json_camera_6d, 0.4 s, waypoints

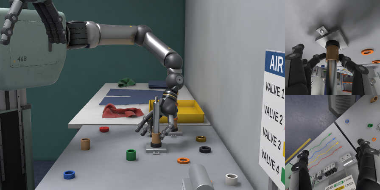R -267 -140 832, 0 98 18, 60 -14 79, 126, tips 0 -75 145, 23 74 147, 0 74 147, -23 74 147. L 56 153 1323, -33 90 -30, 80 10 -59, 29, tips 0 24 145, 23 -81 144, 0 -23 146, -23 -78 145. Base. Camera 445, 0 -98 -18
{"right": {"position": [-0.267, -0.140, 0.832], "rotation": [-0.801, -0.105, 0.589, 0.599, -0.142, 0.788], "gripper": 0.126, "thumb": [0.000, -0.075, 0.145], "index": [0.023, 0.074, 0.147], "middle": [0.000, 0.074, 0.147], "ring": [-0.023, 0.074, 0.147]}, "left": {"position": [0.056, 0.153, 1.323], "rotation": [0.499, 0.434, 0.750, 0.801, 0.100, -0.590], "gripper": 0.029, "thumb": [0.000, 0.024, 0.145], "index": [0.023, -0.081, 0.144], "middle": [0.000, -0.023, 0.146], "ring": [-0.023, -0.078, 0.145]}, "base": [0.000, 0.000, 0.000]}

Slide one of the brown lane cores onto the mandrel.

{"right": {"position": [-0.267, -0.140, 0.831], "rotation": [-0.801, -0.105, 0.589, 0.599, -0.143, 0.788], "gripper": 0.126, "thumb": [0.000, -0.075, 0.145], "index": [0.023, 0.074, 0.147], "middle": [0.000, 0.074, 0.147], "ring": [-0.023, 0.074, 0.147]}, "left": {"position": [0.057, 0.156, 1.323], "rotation": [0.499, 0.434, 0.750, 0.801, 0.098, -0.590], "gripper": 0.014, "thumb": [0.000, 0.017, 0.142], "index": [0.023, -0.080, 0.144], "middle": [0.000, -0.010, 0.142], "ring": [-0.023, -0.079, 0.145]}, "base": [0.000, 0.000, 0.000]}
